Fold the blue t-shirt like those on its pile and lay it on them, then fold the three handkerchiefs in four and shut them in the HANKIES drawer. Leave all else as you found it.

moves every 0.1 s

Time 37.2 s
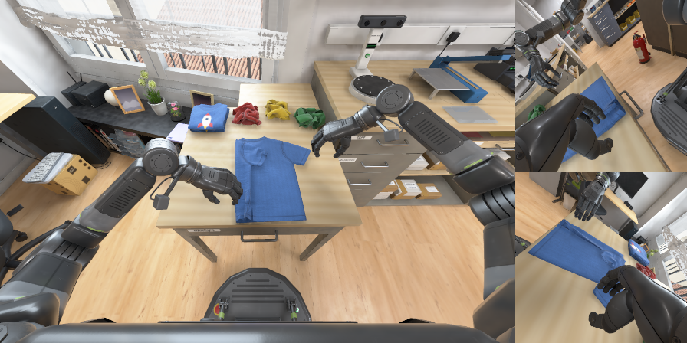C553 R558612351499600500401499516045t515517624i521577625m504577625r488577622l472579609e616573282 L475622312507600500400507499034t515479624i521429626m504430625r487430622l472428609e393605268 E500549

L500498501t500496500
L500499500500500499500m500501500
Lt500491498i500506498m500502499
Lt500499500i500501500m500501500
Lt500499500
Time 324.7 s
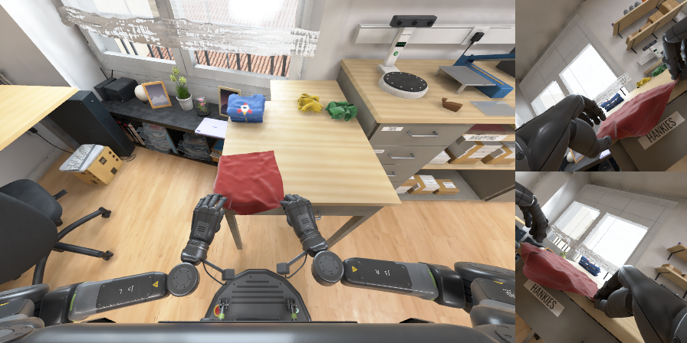C553 R521635317478567571479426564000t513540625i520550625m505548625r487547622l472548609e614605254 L470634313517560578487580441031t515476624i521430625m504430625r487430622l472428609e384607244 E500549

L495498491504500499500t500508500i500493500m500493500r500493500l500493500
L497499494l500493500
hold
hold
Lr500499500
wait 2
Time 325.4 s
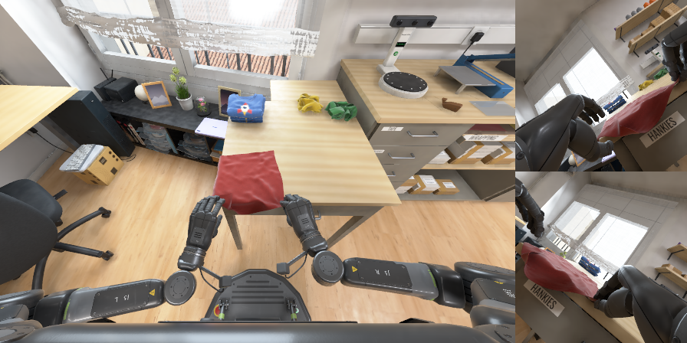C553 R521635317478567571479426564000t513541625i520549625m504548625r487547622l472548609e614605254 L469634311518557580488582444046t515484624i521423625m504423625r487422622l472420609e383606242 E500549

hold
hold
hold
hold
hold
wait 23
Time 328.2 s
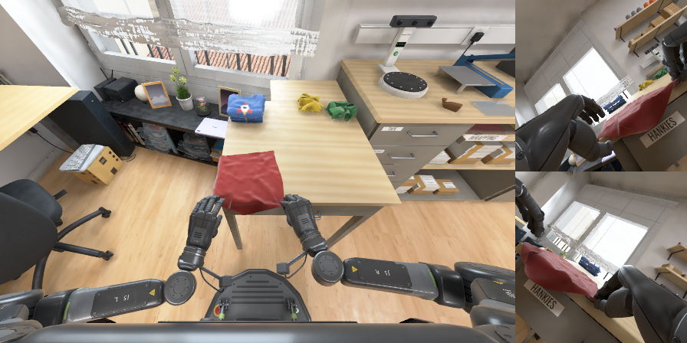C553 R521635317478567571479426564000t513540625i520550625m504548625r487547622l472548609e614605254 L469634311518557580488582444046t515484624i521423625m504423625r487422622l472420609e383606242 E500549

hold
hold
hold
hold
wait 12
L500495502497501501500t500499500r500501500
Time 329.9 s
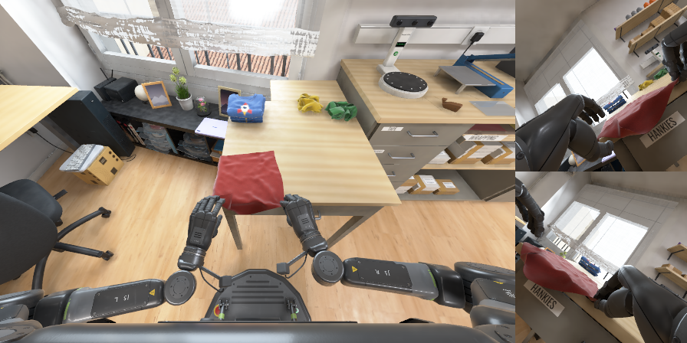C553 R521635317478567571479426564000t513540625i520550625m504548625r487547622l472548609e614605254 L469634311518557580488582444046t515484624i521423625m504423625r487422622l472420609e383606242 E500549

L500490504493503502500l500501500
L501484506490505503500t500495500i500503500m500502500
L502482507488507504500t500498500i500502500r500502500
L503483508486507505500t500496500i500502500l500502500
L502485508486507505500t500499500m500501500r500502500
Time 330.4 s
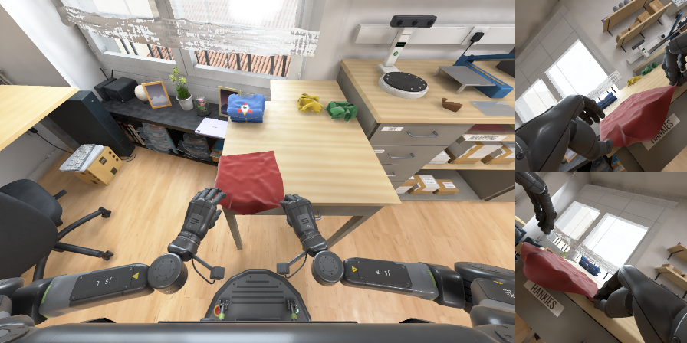C553 R521635317478567571479426564000t513540625i520550625m504548625r487547622l472548609e614605254 L470627313520572566478569432041t515481624i521425625m504425625r487424622l472421609e378599247 E500549

L503489508486507504500l500502500
L503493509487507504500i500501500r500501500
L504496510487507506500m500501500
L505498510487507507500r500501500l500501500
L505499512487507507500
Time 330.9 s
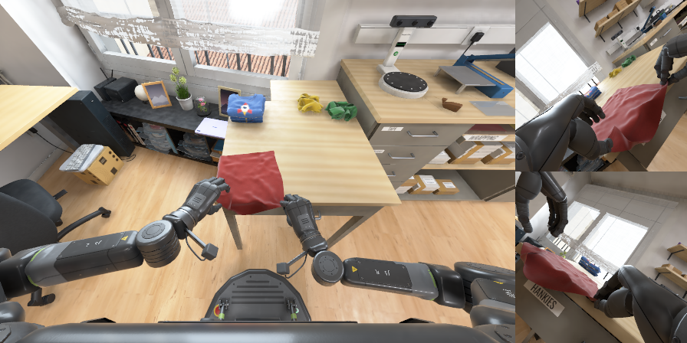C553 R521635317478567571479426564000t513540625i520550625m504548625r487547622l472548609e614605254 L472624317519587545462549421039t515480624i521426625m504426625r487425622l472423609e376590257 E500549

L505501513487506507500t500499500i500501500e504485529
L506501513487506508500t500499500
L506501513487506508500
L506501513487507507500m500501500
L506502512487507507500r500501500l500501500
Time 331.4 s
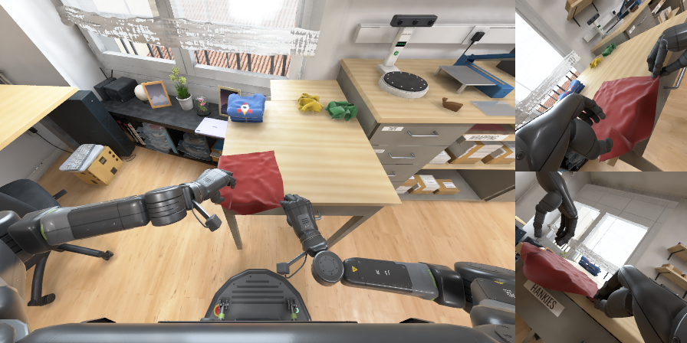C553 R521635317478567571479426564000t513540625i520550625m504548625r487547622l472548609e614605254 L474625323510597521448523418037t515479624i521427625m504426625r487426622l472424609e379583272 E500549

L506503511487506508500
L505503509488506508500
L504504508488506507500i500501500
L503505506488507507500
L502508504488507508500
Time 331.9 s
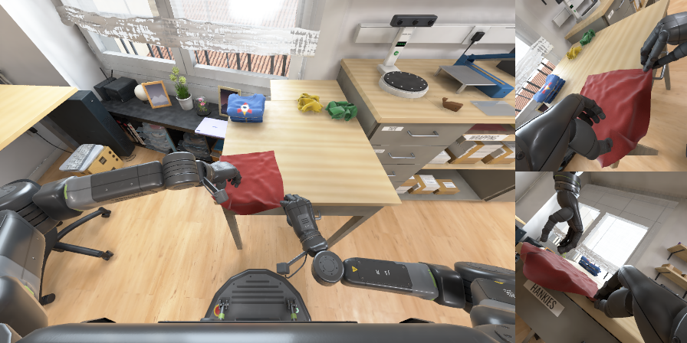C553 R521635317478567571479426564000t513540625i520550625m504548625r487547622l472548609e614605254 L476628327498600498437497423037t515479624i521428625m504427625r487427622l472425609e386578284 E500549

L501510502489507509500
L500511501492506507500
L499509500494505505500
L499505500497503503500
L500501500
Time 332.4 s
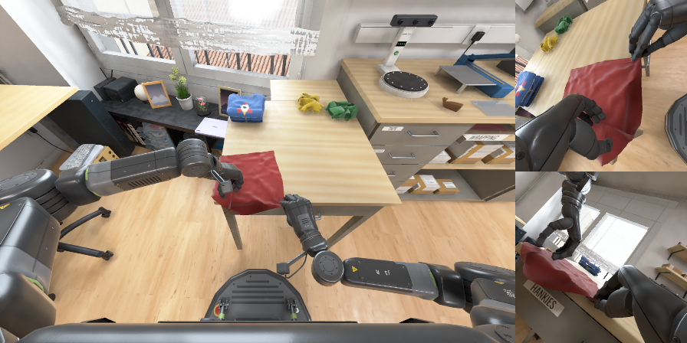C553 R521635317478567571479426564000t513540625i520550625m504548625r487547622l472548609e614605254 L475633327485598485431479431036t515479624i521428625m504427625r487427622l472425609e392577290 E500549

hold
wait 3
L499499499
L499499498
hold
hold
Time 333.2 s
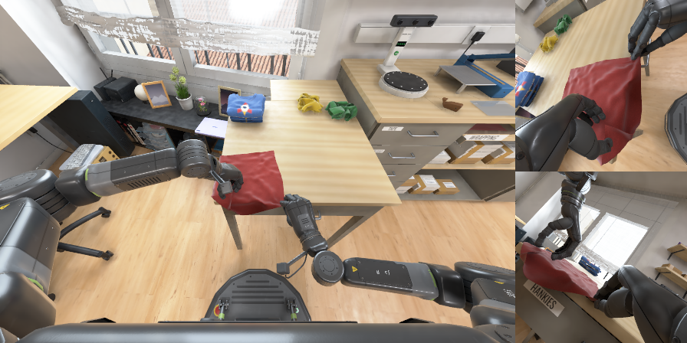C553 R521635317478567571479426564000t513540625i520550625m504548625r487547622l472548609e614605254 L475633327485598486431479431036t515479624i521428625m504427625r487427622l472425609e391577289 E500549

hold
L498499498t500499500m500501500r500501500
L497499496l500501500
L496500495499500501500
L496500495
L496499496i500501500
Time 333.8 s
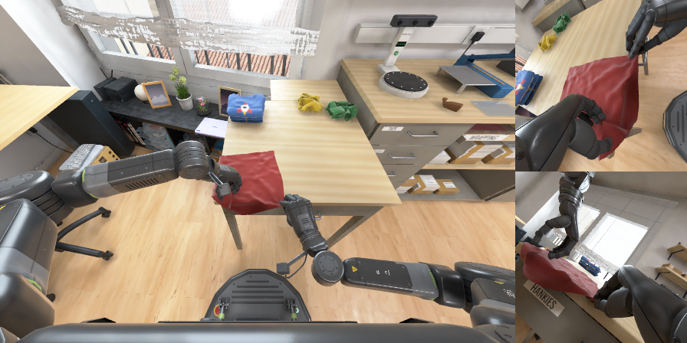C553 R521635317478567571479426564000t513540625i520550625m504548625r487547622l472548609e614605254 L474633325484598485431478431035t515478624i521428625m504428625r488428622l472426609e390577289 E500549

L496499496t500497500i500503500m500503500r500503500l500503500
L496499496499500501500i500502500m500501500r500506500l500506500
L496498496t500492498i500504499m500502499r500506500
L497496497499500501500t500496500i500504500m500504500r500503500
L498495497t500497500i500502500m500501500r500503500l500503500
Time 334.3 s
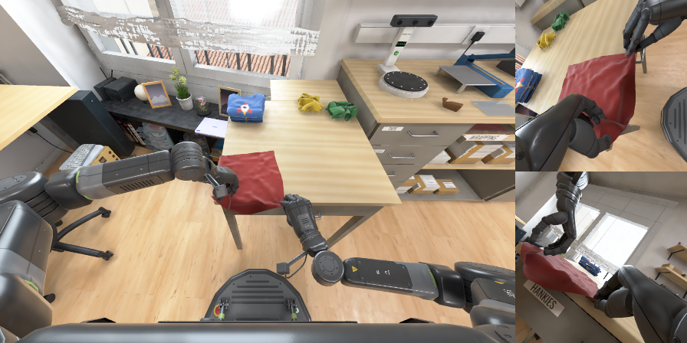C553 R521635317478567571479426564000t513540625i520550625m504548625r487547622l472548609e614605254 L472633323483597484431476431026t515472623i521432625m504431625r488434622l472431609e389576287 E500549

L498495497499500501500t500502501m500501501
L497495497t500497500i500504500m500505500r500505500l500505500
L497495497499500501500t500496500m500505500
L498495498i500505500m500505500r500505500l501505500
L499496499t500496500i500505500m500505500
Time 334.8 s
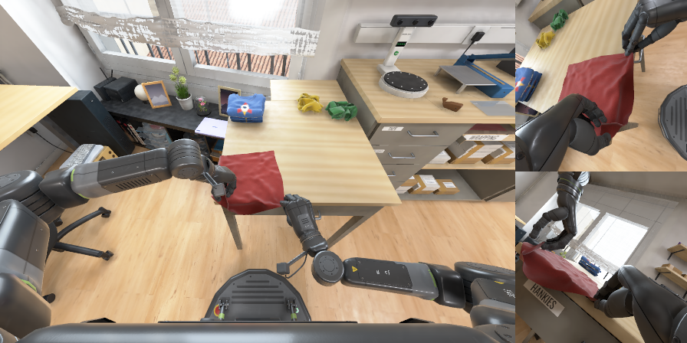C553 R521635317478567571479426564000t513540625i520550625m504548625r487547622l472548609e614605254 L470630322482597482431475432017t515469624i521437625m504436625r488439622l472437609e388575287 E500549

L500497500t500497500i500505500m500505500r500504500l500504500
L501498500t500496500i500505500m500505500l500503500
L501498500t500496500i500504500m500504500
Lt499496500
Lt500496499i500503499m500502499r500505500l500505500
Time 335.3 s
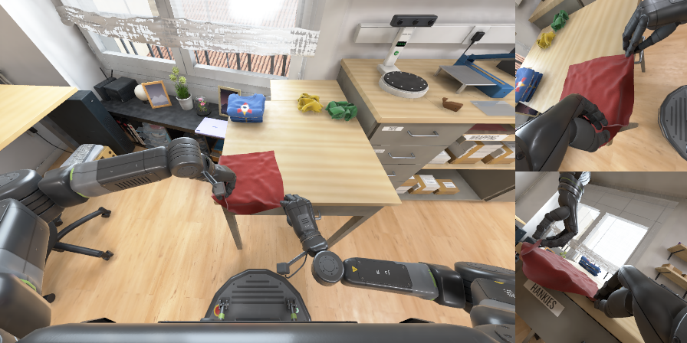C553 R521635317478567571479426564000t513540625i520550625m504548625r487547622l472548609e614605254 L471629322482597482431475432006t515464624i521443625m504443625r488443622l472441609e388575288 E500549

Lt500499500i500502500m500502500r500502500l500503500
L500499500t500496500i500505500m500505500r500505500l500506500
Lr500505500l500506500
Li500505500m500505500r500505500
Lt500496500i500505499m500505500r500505500l500504500
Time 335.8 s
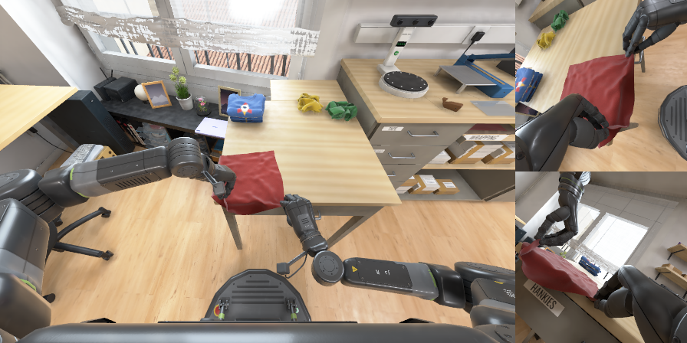C553 R521635317478567571479426564000t513540625i520550625m504548625r487547622l472548609e614605254 L471629322482597482431475432000t515461624i521447626m504448625r487450622l472449610e388575288 E500549

Lt500495500i500506498m500505500
Lt500494500
Lt501493500
Lt501495498i499502499m500502499
Lt502488495i498506498m500504497
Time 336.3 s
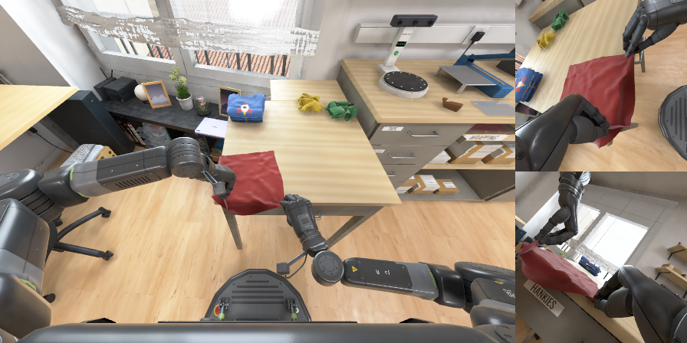C553 R521635317478567571479426564000t513540625i520550625m504548625r487547622l472548609e614605254 L471629322482597482431475432000t514459626i522449626m504451626r487453622l472451610e388575288 E500549

Lt503480493i498511496m500507497
Lt503479492i498512495
Lt503481493m501507497
hold
Li500511496
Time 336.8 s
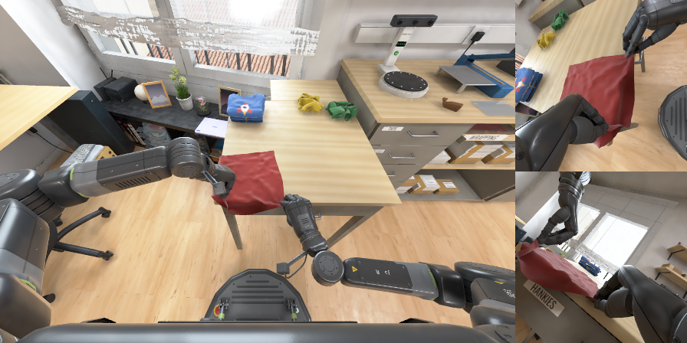C553 R521635317478567571479426564000t513540625i520550625m504548625r487547622l472548609e614605254 L471629322482597482431475432000t512454624i519450625m503451627r487453622l472451610e388575288 E500549

L500498500
hold
hold
hold
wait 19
R500498500 L498498497502498499500
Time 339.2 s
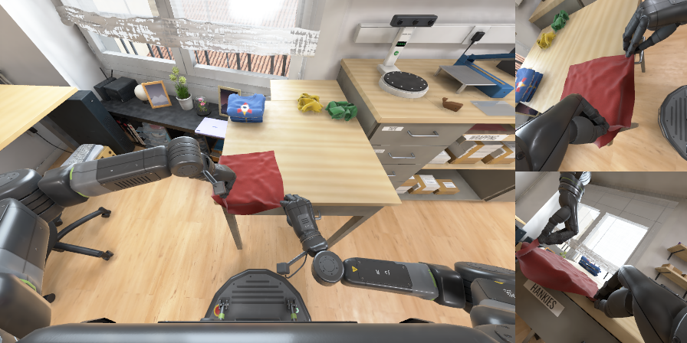C553 R521635317478567571479426564000t513540625i520550625m504548625r487547622l472548609e614605254 L471629322482597482432475432000t512454624i521451625m503451627r487453622l472451610e388575288 E500549

R500497500499500500500 L495497495505495496500e488497489
R500495501498500500500 L492497492508493494500
R500494501497500499500 L490497491510491492500
R500494500497500499500 L490497490510490492500
R500494500498500499500 L491497490510490492500
